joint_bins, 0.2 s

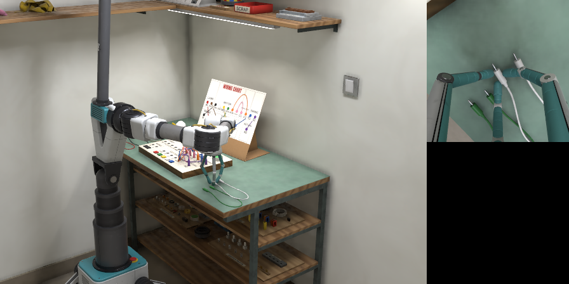R joints 102 77 -105 120 -93 82 -75, 402 -305 832, 0 0 -100, 48 -88 0, 16, tips 0 -15 200, 14 8 200, -12 7 199. Torso joints 282. Base. Camera -1109 -2290 1935, 57 75 -34, 79 -61 0

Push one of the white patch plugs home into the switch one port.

128 128 128 128 128 128 128 0 128 130 127 123 125 126 131 126 127 128 128 128 128
